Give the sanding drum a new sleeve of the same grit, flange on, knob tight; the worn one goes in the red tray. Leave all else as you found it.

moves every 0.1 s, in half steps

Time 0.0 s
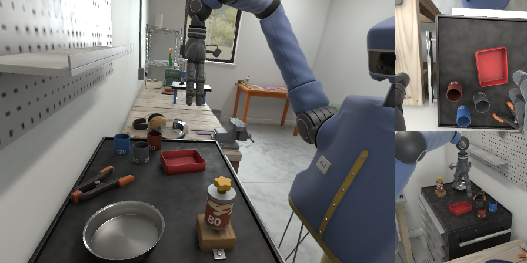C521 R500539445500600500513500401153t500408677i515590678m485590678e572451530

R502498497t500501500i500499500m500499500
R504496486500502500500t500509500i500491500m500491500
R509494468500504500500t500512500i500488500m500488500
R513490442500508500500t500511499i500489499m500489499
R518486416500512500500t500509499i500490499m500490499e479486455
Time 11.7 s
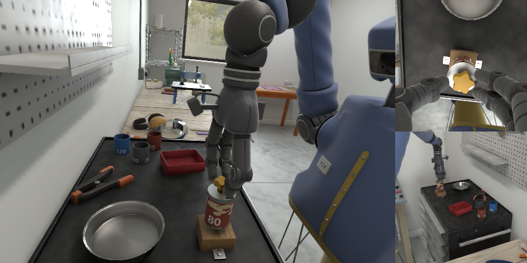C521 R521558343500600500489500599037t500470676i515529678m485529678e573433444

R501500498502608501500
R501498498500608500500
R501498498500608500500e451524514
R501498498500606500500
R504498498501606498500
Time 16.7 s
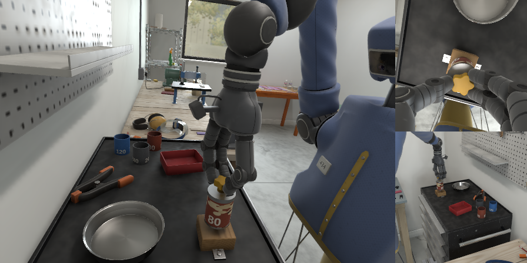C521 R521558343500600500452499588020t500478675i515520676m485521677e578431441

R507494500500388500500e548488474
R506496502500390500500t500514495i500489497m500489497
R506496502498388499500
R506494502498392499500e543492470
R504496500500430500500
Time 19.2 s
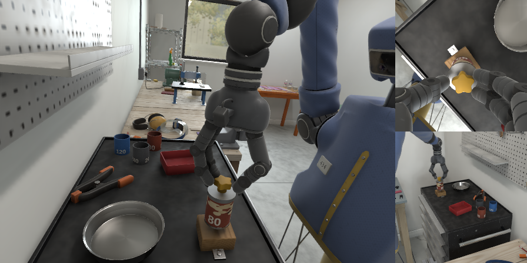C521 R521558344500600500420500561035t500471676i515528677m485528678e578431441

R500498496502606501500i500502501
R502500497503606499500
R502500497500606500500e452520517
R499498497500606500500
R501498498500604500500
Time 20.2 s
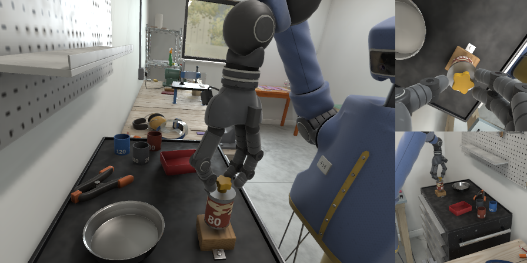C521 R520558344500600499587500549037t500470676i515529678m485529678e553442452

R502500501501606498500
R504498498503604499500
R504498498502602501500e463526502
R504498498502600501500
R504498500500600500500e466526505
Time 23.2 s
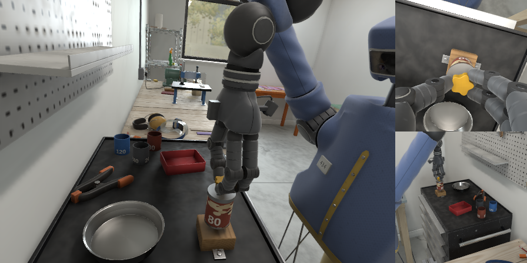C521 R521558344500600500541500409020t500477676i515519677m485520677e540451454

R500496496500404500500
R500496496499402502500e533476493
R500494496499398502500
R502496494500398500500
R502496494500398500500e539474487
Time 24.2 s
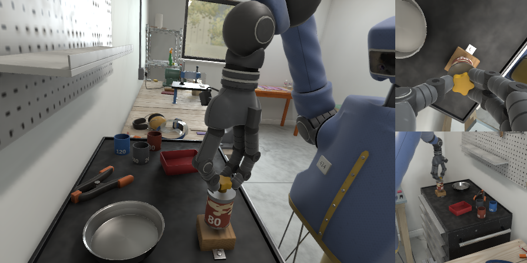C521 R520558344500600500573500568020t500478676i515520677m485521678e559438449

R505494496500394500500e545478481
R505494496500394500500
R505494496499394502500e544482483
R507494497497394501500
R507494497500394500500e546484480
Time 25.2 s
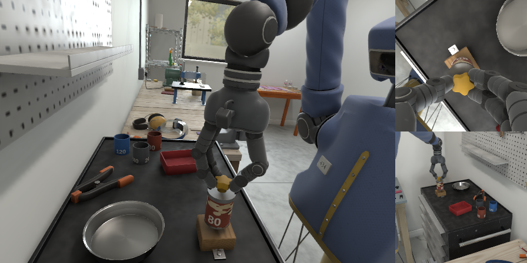C521 R521558344500600500411500546020t500478676i515520678m485521678e585429437

R504492500499406502500
R503494499500446500500
hold
hold
R503498499500500500500
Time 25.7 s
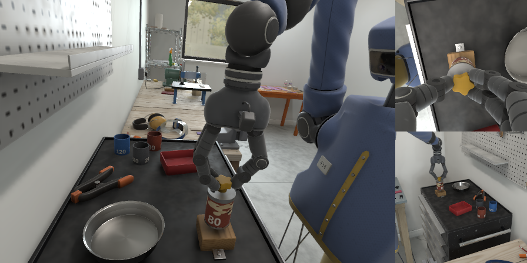C521 R521558344500600500400500504020t500478676i515520678m485521678e591428433

hold
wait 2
Rt500515494m500488496
R503496499500504500500t500507497i500494498m500494498
R501494498500506500500t500499500i500501500m500501500e480504513
R502494497500508500500t500498500i500502500m500502500e472504518
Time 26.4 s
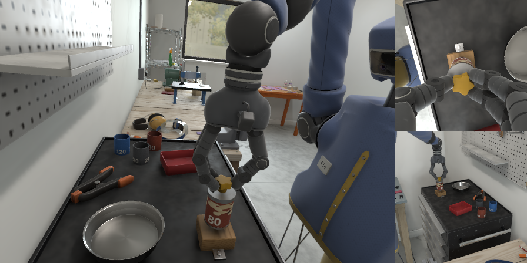C521 R521558344500600500400500507023t500477677i515521678m485522678e590428434

R503494499500510500500t500498500i500503500m500503500e472504518
R503496499500518500500t500497500i500504500m500503500e467506519
R504498498500532500500t500494500i500506500m500506500e453512525
R502500497500564500500
R500500496500592500500i500504500
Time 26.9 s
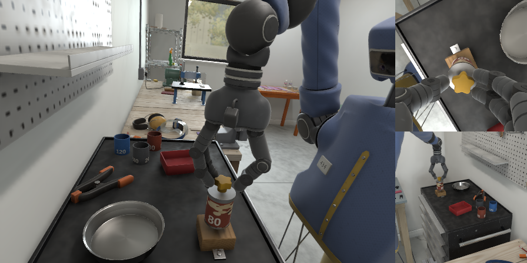C521 R521558344500600500406500534034t500471677i515527678m485528678e580430441

R500498496501606498500
R502498497501606498500
R502498497502606501500
R502498497502604501500e457518511
R502500497500604500500
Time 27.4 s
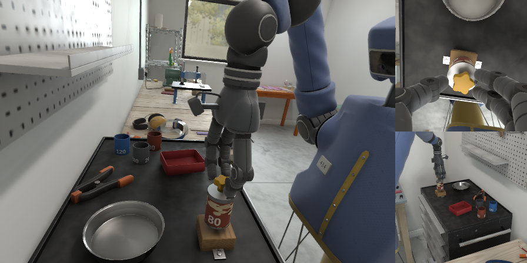C521 R521557343500600500486500599037t500469677i515529678m485529678e566435447

R501498498500606500500
R498500499501606498500e456524510
R501500498501604498500
R502498497502604501500
R503498499502606501500
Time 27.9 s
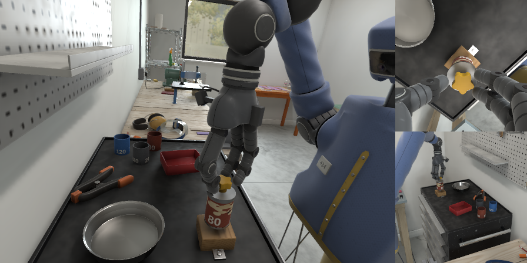C521 R520557343500600500568500574037t500469677i515529678m485529678e554441451

R503500499500604500500e458526506
R503500499501604498500
R503498499501604498500
R501498498500604500500e462528504
R503498499502598501500
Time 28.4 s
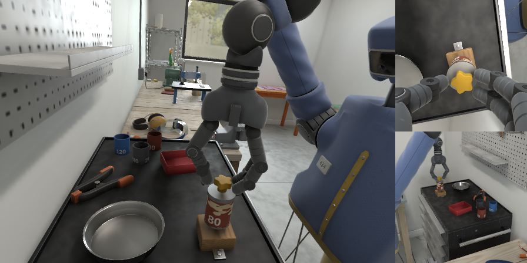C521 R520557344500600499597500476037t500469677i515529678m485529678e543448454

R506498499503592499500
R504498498500586500500e481516500
R503500499500588500500e486512500
R504498500500596500500
R504498498500598500500e468526501
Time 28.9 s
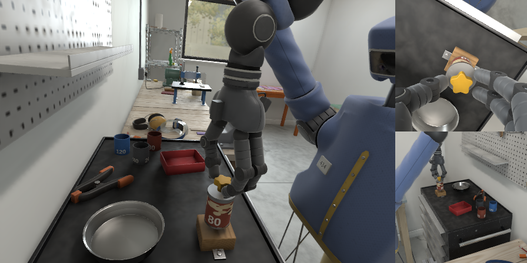C521 R521557344500600500546500411037t500469677i515529678m485529678e537453455

R502500497500600500500
R504500498501602498500e472526499
R506498499501602498500
R506498499500592500500
R504498498500558500500
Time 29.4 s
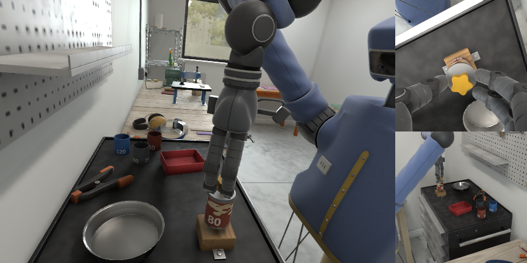C521 R521558344500600500461500408037t500469677i515529678m485529678e530460455

R504500498500522500500
R504498498
Re504496498
hold
hold
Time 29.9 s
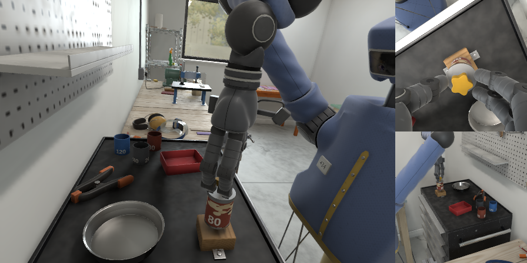C521 R521557344500600500457500410037t500469677i515529678m485529678e530460455

R501498498500498500500t500505500i500496500m500496500e506494499
R501498498500494500500t500512500i500488500m500488500e514486500
R504498498500492500500t500512500e517482499
R503498499500492500500t500502499i500499500m500499500e517484499
R502498497500484500500t500506496i500500498m500499498
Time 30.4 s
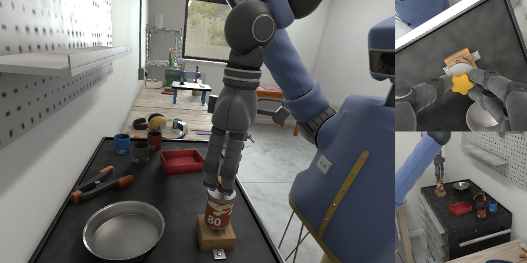C521 R521557344500600500463500407024t500476677i515521678m485522678e534457455

R502500497500468500500t500512494i500494496m500493496
R501498498499440502500t500516494i500490496m500490496
R499496497499414502500t500515494i500492497e526478500
R499496497500406500500t500516495i500491498m500489497
R500496496500410500500
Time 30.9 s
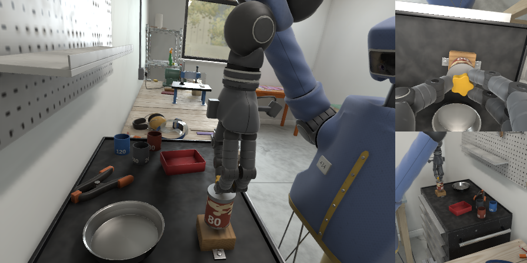C521 R521558345500600500527500404020t500477676i515519676m485521677e539452454

R499496494499410502500t500516494e513490499
R499496494499406502500i500491497
R499496494500400500500e528480494
R500496493500400500500
R502496494499400502500e536474492
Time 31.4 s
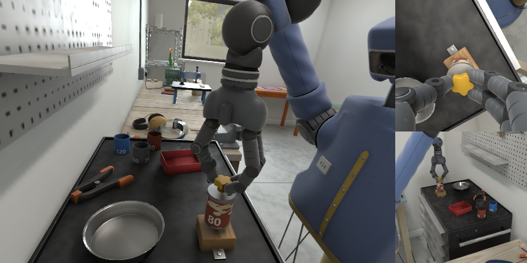C521 R520558344501600500592500460020t500477676i515519677m485521677e545448453

R502496494499396502500
R503496492499394502500
R503496492499394502500e541474488
R504496493499394502500e545474486
R504494493499394502500e543476485
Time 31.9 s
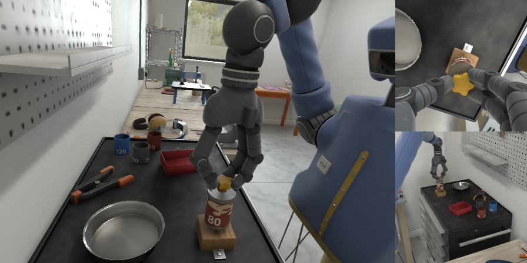C521 R520558344500600500590500545020t500478676i515519677m485521677e556440450

R506494494500394500500e542478486
R506496494500394500500e543478485
R506494494499392502500e546478484
R508494495497394501500e543480485
R507494497498394499500
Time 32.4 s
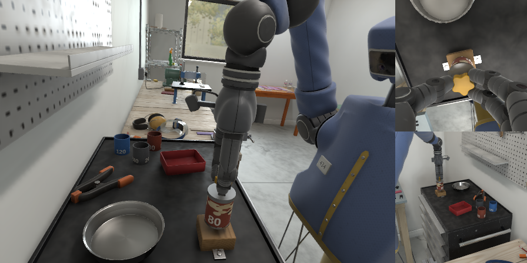C521 R520558343500600500513500599020t500478676i515520677m485521677e568434445

R507494497500392500500
R508494498499390502500
R507494500497390501500t500515495i500489496e548484481
R507494500498388499500
R507494500500388500500
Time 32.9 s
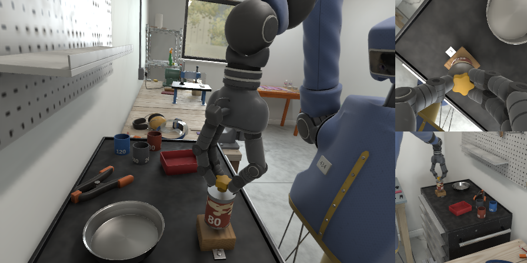C521 R521558343500600500417500555020t500478676i515520677m485521678e582430439

R504494500500388500500
R504494500500406500500
R504494500498448499500
R503494499498484499500
hold
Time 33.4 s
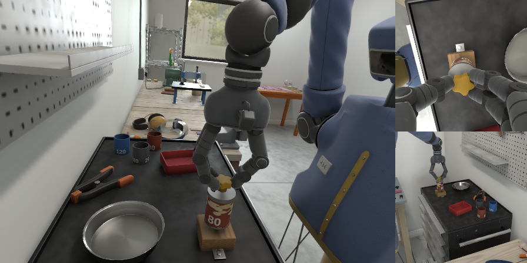C521 R521558344500600500400500504020t500478676i515520677m485522678e589428435

R503494499
Rt500508497i500493498m500493498
R503494499500504500500t500501500i500499500m500499500
R503494499500506500500t500499500i500501500m500501500e486504507
R503496499500506500500t500498500i500502500m500502500e478504512
R503498499500512500500t500497499i500503499m500503499e471506515
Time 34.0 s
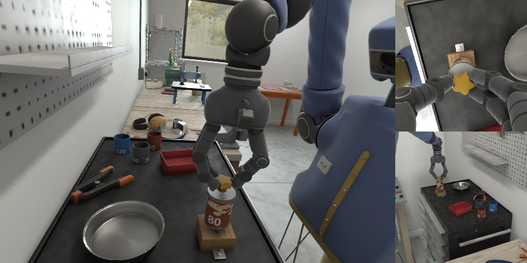C521 R521557344500600500400500508024t500476677i515522678m485524678e587428437

R501498498502522501500t500493500i500506500m500506500e461510520
R501498498502540501500t500494500i500508500e451514525
R502498497500574500500i500505501m500503500
R502500497500600500500m500501500
R502500497500606500500
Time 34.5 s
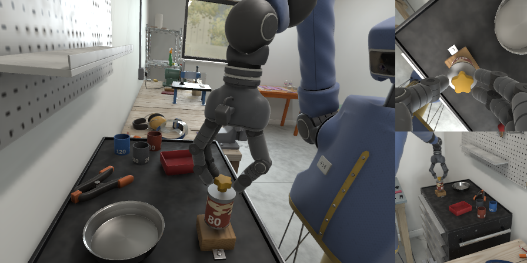C521 R521557344500600500418500557037t500470677i515529678m485529678e574432444

R503498495500604500500e455518514
R502498497501604498500
R502498497503604499500
R499500497502604501500
R499500497500606500500e455524511
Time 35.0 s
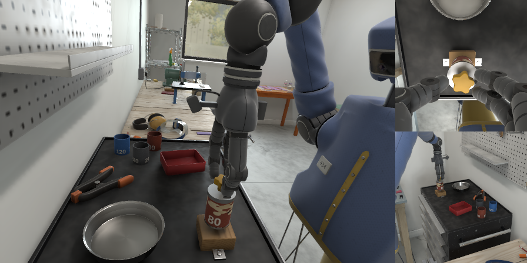C521 R521557343500600500502500600037t500470677i515529678m485529678e562437449

R501498498500606500500
R503498499500606500500
R501500498500606500500
R501500498503604499500e457526504
R503498499503604499500
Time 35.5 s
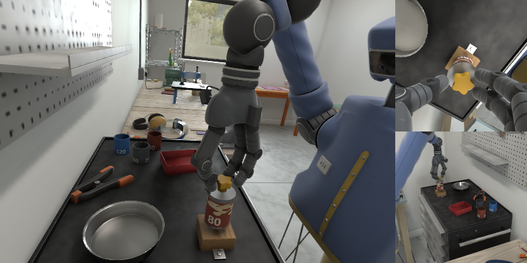C521 R520557344500600500584500554037t500470677i515529678m485529678e550444452

R503498499500602500500e463524505
R503498499500600500500
R502500501501600498500
R503500499501598498500e467526500
R502498497500592500500e484512499
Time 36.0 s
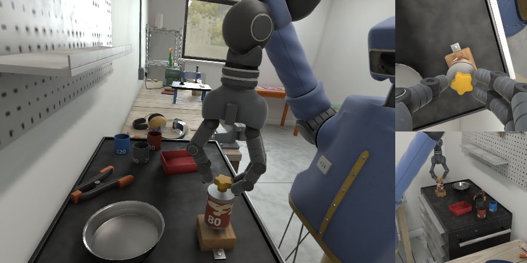C521 R520557344500600500596500473037t500470677i515529678m485529678e540451454

R504498498502588501500
R506498499502590501500e477520499
R503500499500596500500
R503498499500600500500e472526503
R503498499501600498500
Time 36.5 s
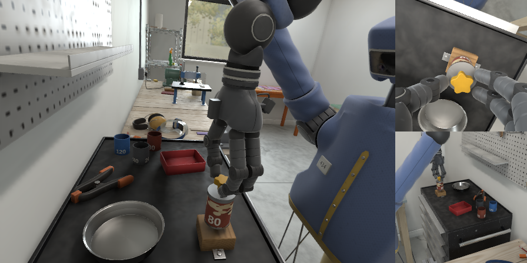C521 R520557344500600500541500409037t500470677i515529678m485529678e534456455

R507498497500600500500e472524499
R506500499500600500500
R506498499500588500500e477522499
R504500498500550500500
R504498498500516500500
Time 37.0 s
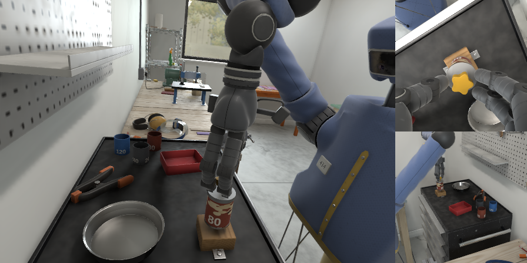C521 R521557344500600500457500410037t500470677i515529678m485529678e529461455

hold
hold
R501498498500498500500t500506500i500494500m500494500e507494497
R501498498502494501500t500512500i500488500m500488500e517484496
R504498498502494501500i500488500e519482496
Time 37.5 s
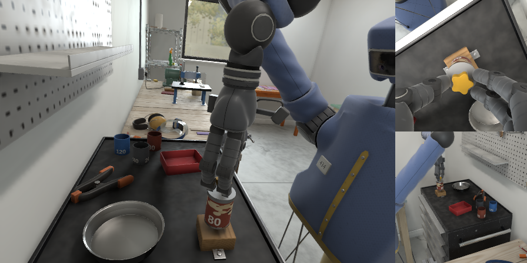C521 R521557345500600500458500409027t500475677i515525678m485524678e531459455

R504498498500492500500t500504498i500497499m500497499e517484499
R501498498500482500500t500509495i500496497m500495497e513488501
R502498497500468500500t500515493i500491496m500491496
R501498498500440500500t500516493i500490496m500490496
R501496498500414500500t500517494i500489497m500489497e523480501
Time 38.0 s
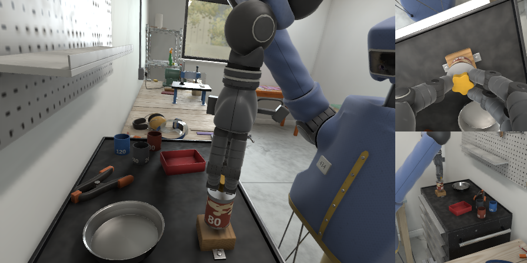C521 R521558345500600500483500401021t500478676i515520677m485520677e535456455

R502496497500406500500m500489496
R500494496500410500500
R500496496500410500500
R502496497500406500500
R502496497500402500500
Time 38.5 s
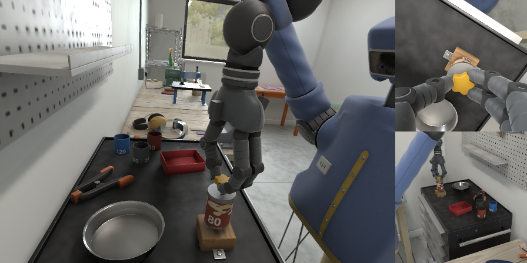C521 R520557344500600500564500423020t500478676i515520678m485520677e541450454

R502496497500400500500
R503494495499398502500e533476493
R503494495499398502500
R503494495500400500500e539474491
R503494495500398500500
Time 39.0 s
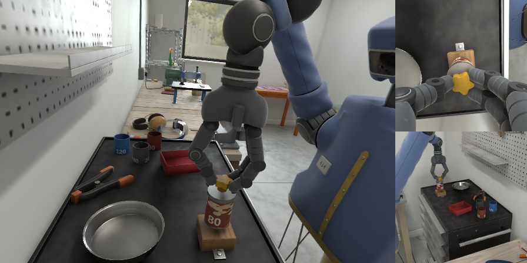C521 R520557344500600500600500497020t500478676i515520678m485520677e551444452

R505494496500394500500e541474491
R504494498499392502500
R504494498499394502500e543476489
R504494498498396499500
R504494498500394500500e546478484
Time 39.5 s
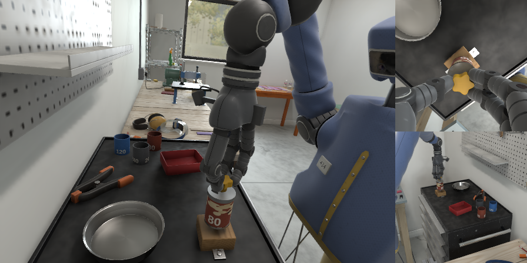C521 R520557344500600500558500582020t500478676i515520678m485520677e562437448

R506494499500394500500
R506492499500394500500
R506492499498392499500e545482481
R506492499497392501500e549482479
R504492500499394502500
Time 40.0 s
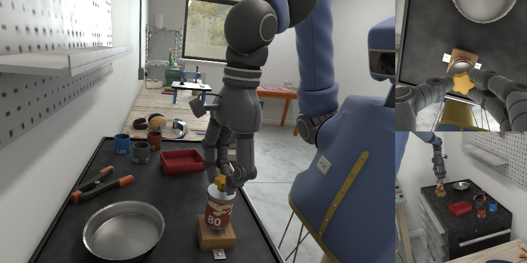C521 R521557343500600500454500589020t500478676i515521678m485520677e576432443

R504492500500394500500
R503492499500396500500
R502492501498394499500i500488495m500488496e545490474
R503492499498394499500e545490470
R503492499500404500500e539492473
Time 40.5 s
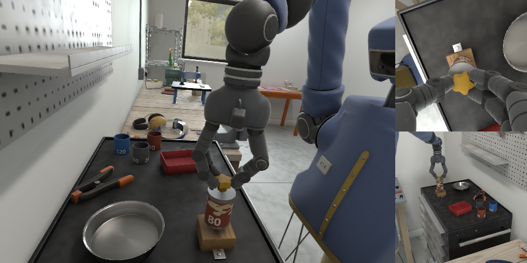C521 R521557344500600500401500512020t500478676i515520678m485521677e588428436

R503492499499440502500
hold
R500500500500498500500
Rt500510496i500493497m500492497
R503494499t500509497i500493498m500493498
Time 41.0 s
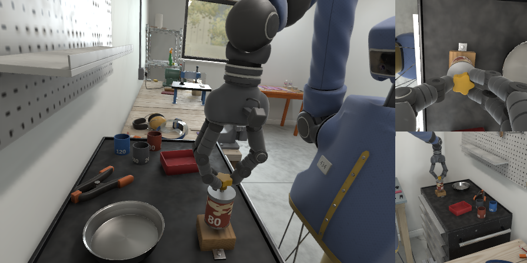C521 R521557344500600500401500485020t500478676i515521677m485521677e592428434

R503480499t500508497i500494498m500494498e488500516
R501466503500502500500t500507497i500495498m500495498e478500531
R492468521500506500500t500506498e473500542
R482476543500512500500i500496499m500495499e468502553
R474486567500520500500t500505498m500496499e453508574
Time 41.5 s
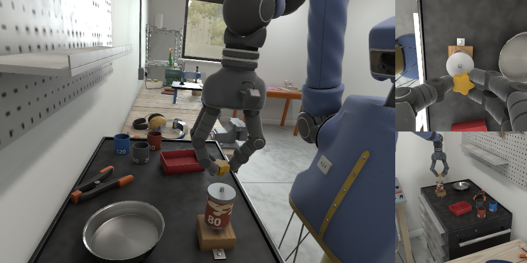C521 R519550349500600500401500490021t500478676i515521677m485521677e587427444

R468496584503526499500e433516590
R464510591503530499500t500506498m500495498e419524598
R464526582502528501500t500507498i500494498m500494498e411534591
R475550562502528501500e396550578
R485574542503528499500e387562558
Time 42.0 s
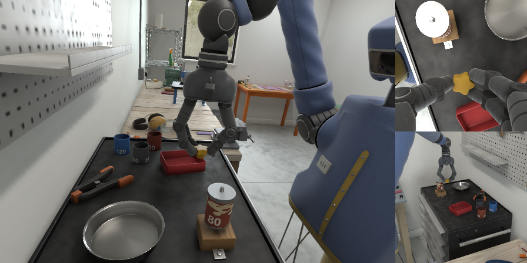C521 R510555370500600499401500515021t500478676i515521677m485521677e565435469

R493594522503528499500e400560526
R500598504502524501500
R505594496502514501500
R507580497
R506562499
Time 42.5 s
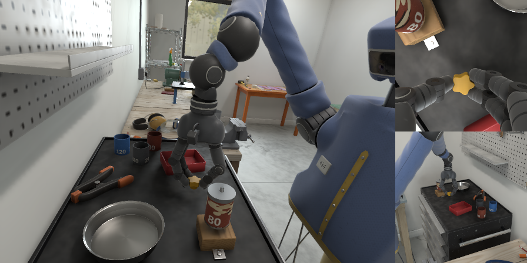C521 R509580373500600500405500532021t500478676i515521677m485521677e545448471

R503544499
R503530499
R503520499
R501508498
R501502498
